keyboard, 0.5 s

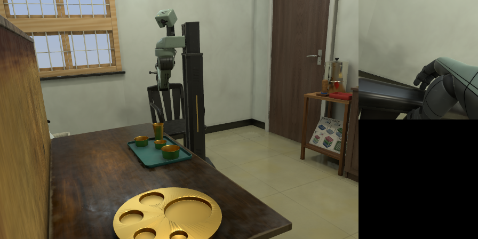R -229 390 2886, 0 99 10, -6 -10 99, 58, tips 14 13 149, 31 90 150, 8 89 150, -13 48 80. Base. Camera 1185, -1 25 97, 100 5 0

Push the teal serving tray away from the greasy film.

> a115 r3 s29 q9 l1 x11 thumb 0 -2 0 index -1 -9 -1 middle 0 -8 -2 ring 0 0 -1 B 0 0 -0.1
